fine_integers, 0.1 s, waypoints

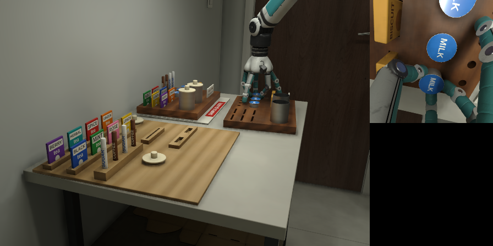R 521 -493 845, -1 -3 -100, 81 -58 1, 27, tips 0 -22 146, 91 -30 144, 13 18 146, -12 17 147, -91 -30 144. Base. Camera 329 819 1174, 33 -89 -33, -94 -35 1
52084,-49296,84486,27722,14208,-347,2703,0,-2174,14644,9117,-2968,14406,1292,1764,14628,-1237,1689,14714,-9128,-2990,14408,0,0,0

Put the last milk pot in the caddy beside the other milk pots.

52135,-49348,84154,27784,14261,-219,1191,0,-1653,14403,9177,-2977,14347,1019,1370,14453,-871,1133,14425,-9120,-2984,14416,26,36,6
